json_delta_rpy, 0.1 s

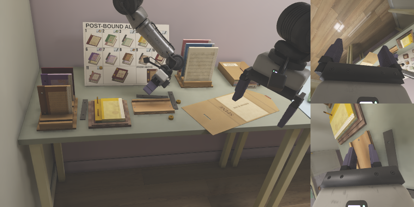R 56 -281 65, 64 -39 -66, -77 -36 -53, 34. L 473 183 389, 9 -14 -99, -24 -96 12, 94. Base. Camera 1021 177 693, -77 -33 -54, -45 89 9

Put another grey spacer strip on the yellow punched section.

{"right": {"position": {"x": -6.6, "y": 1.2, "z": -1.9}, "rotation": {"roll": -2.5, "pitch": 3.0, "yaw": -0.1}}}
